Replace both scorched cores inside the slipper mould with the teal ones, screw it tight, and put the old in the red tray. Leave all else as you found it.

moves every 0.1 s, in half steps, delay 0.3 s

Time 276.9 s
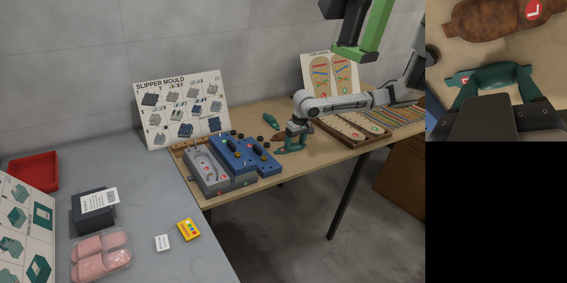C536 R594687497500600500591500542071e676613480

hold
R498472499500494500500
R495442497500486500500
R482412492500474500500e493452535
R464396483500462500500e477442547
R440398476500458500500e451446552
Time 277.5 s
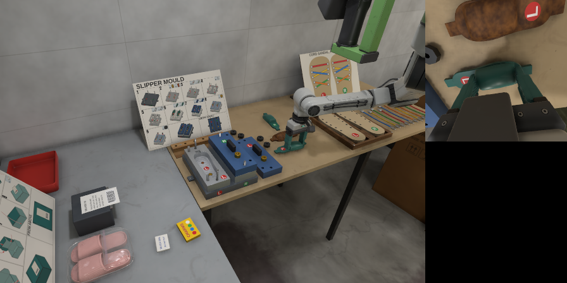C536 R594686497500600500590500543071e676612481

R420414466500458500500e424454553
R403434459498458499500e404466548
R394450456500456500500e390474540
R390464454500456500500e382478530
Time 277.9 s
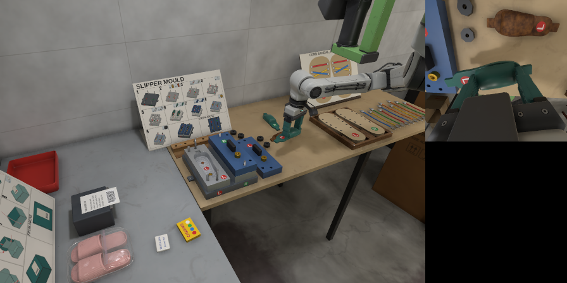C536 R584663493500600500574500567071e672601489

R389476453499458502500e379482519
R387484452499458502500e377484508
R385490451500458500500e375486498
R385494451500458500500e376484489
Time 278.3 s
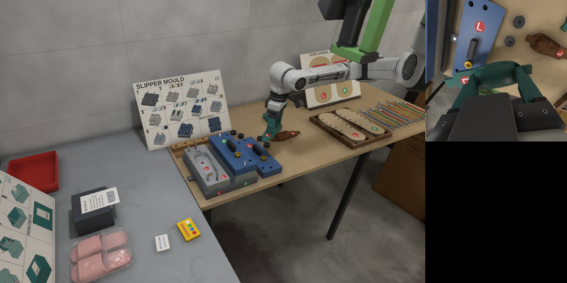C536 R561654484501600500549500587071e648595499

R387496452499456502500e380486480
R386498453501456503500e385486471
R386500453501458503500e385486462
R386506453501458503500e389488453
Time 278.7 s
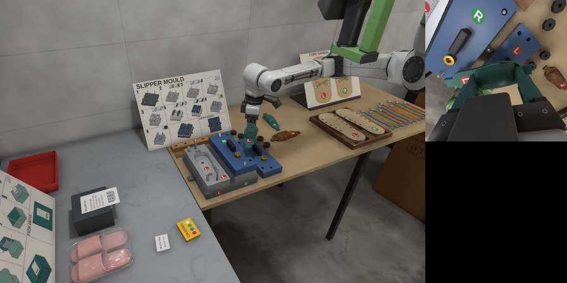C536 R536652474501600500519500598071e621591499

R388512454500458500500e390490442
R392526455500458500500e394494432
R402540461501460503500e409504430
R434552475501468503500e443518443
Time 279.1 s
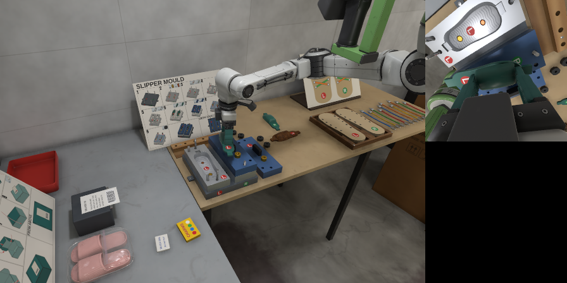C536 R511654464501600500487500599071e596589491

R465558489501476503500e467522462
R487552499
R498538503
R502520504500500500500
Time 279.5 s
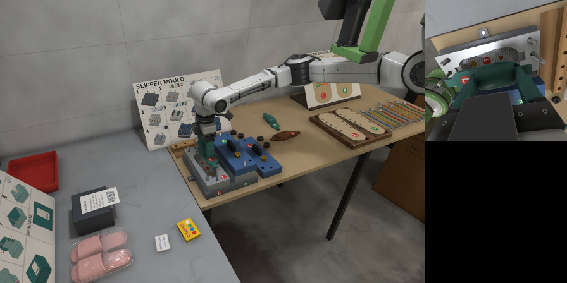C536 R494662456501600500463501593071e576589477

hold
hold
hold
hold
